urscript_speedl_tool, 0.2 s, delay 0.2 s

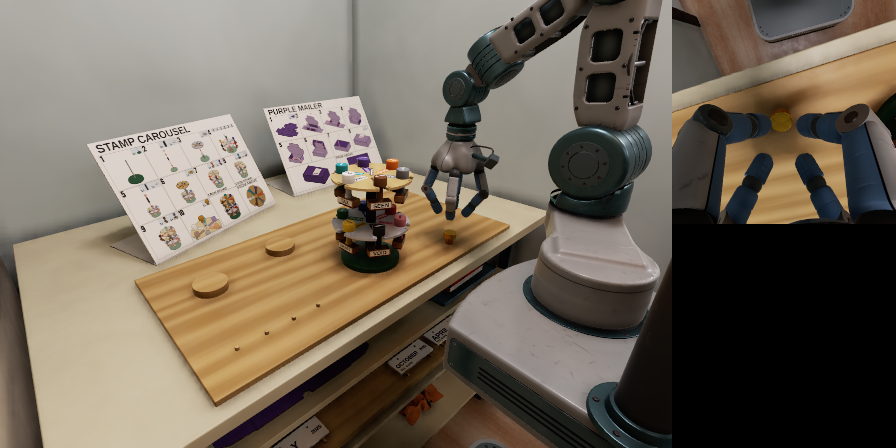R 259 348 797, 0 100 -1, -93 0 37, 41, tips 0 -30 158, 30 0 157, 0 30 158, -29 0 157. Base. Camera 452, -1 43 90, 100 2 0

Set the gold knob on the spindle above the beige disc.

speedl(in_tool([0.000, 0.000, 0.007, 0.00, 0.00, 0.00]), a=5)
rq_move(190)
set_thumb([0.000, 0.000, 0.000])
set_index([0.000, 0.000, 0.000])
set_middle([0.000, 0.000, 0.000])
set_ring([0.000, 0.000, 0.000])
set_base([0.000, 0.000, 0.00])
